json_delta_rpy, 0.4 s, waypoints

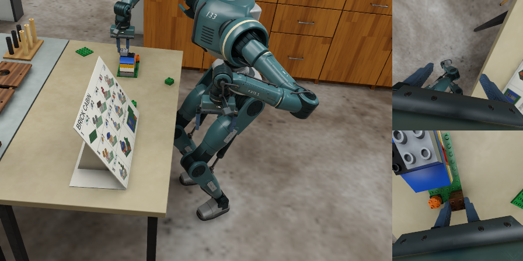R 358 -356 823, 0 1 -100, 93 -38 0, 30. L 249 419 924, -1 0 -100, 92 -40 -1, 110. Base. Camera 819 1332 1802, -37 -67 -64, -91 40 10

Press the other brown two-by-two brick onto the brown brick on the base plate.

{"right": {"position": {"x": -0.6, "y": -0.9, "z": -9.2}, "grip": 0.19}, "base": {"forward": -0.1, "left": 0.0, "turn_left": 0.0}}
